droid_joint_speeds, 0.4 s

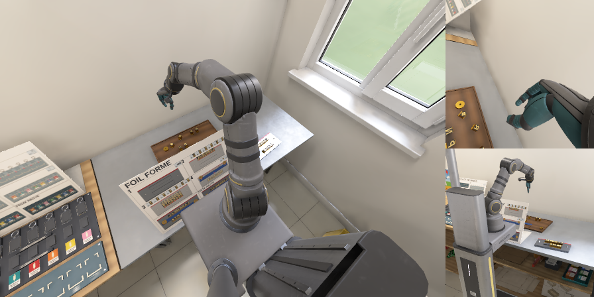R joints 26 27 25 90 13 33 -39, 587 13 266, 1 1 -100, 91 41 2, 12, tips 12 22 105, 13 57 106, 5 36 61. Torso joints 589. Base. Head -34 58. Camera -3 119 767, 44 -30 -84, -57 -82 0

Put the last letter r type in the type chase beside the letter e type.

[-1.01, -0.28, -0.89, 0.73, -1.04, -0.64, 2.11, 0.84, 0.000, 0.000, 0.000, 0.000, 0.000, 0.000, 0.000, 0.000, 0.000, 0.000, 0.000, 0.000, 0.000, 0.00, 0.00]
